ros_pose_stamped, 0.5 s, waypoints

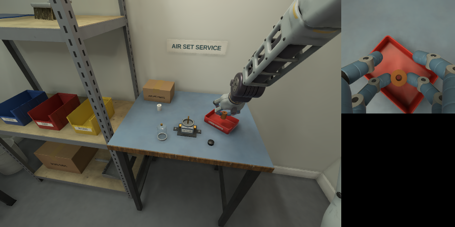R 926 45 85, 58 4 -81, 8 -100 0, 42, tips 19 -29 146, 18 29 146, -18 19 146, -18 -18 145. Camera 325 204 505, 78 13 -61, 16 -99 0
pose: {position: {x: 0.9258, y: 0.0446, z: 0.0853}, orientation: {x: -0.952, y: -0.037, z: -0.305, w: 0.010}}
gripper: {position: 0.0418}
thumb: {thumb_x: 0.0189, thumb_y: -0.0290, thumb_z: 0.1462}
index: {index_x: 0.0184, index_y: 0.0288, index_z: 0.1462}
middle: {middle_x: -0.0184, middle_y: 0.0187, middle_z: 0.1460}
ring: {ring_x: -0.0184, ring_y: -0.0176, ring_z: 0.1454}

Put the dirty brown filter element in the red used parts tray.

pose: {position: {x: 0.9253, y: 0.0445, z: 0.0499}, orientation: {x: -0.951, y: -0.038, z: -0.305, w: 0.012}}
gripper: {position: 0.0420}
thumb: {thumb_x: 0.0189, thumb_y: -0.0299, thumb_z: 0.1460}
index: {index_x: 0.0184, index_y: 0.0286, index_z: 0.1462}
middle: {middle_x: -0.0184, middle_y: 0.0120, middle_z: 0.1439}
ring: {ring_x: -0.0184, ring_y: -0.0104, ring_z: 0.1432}
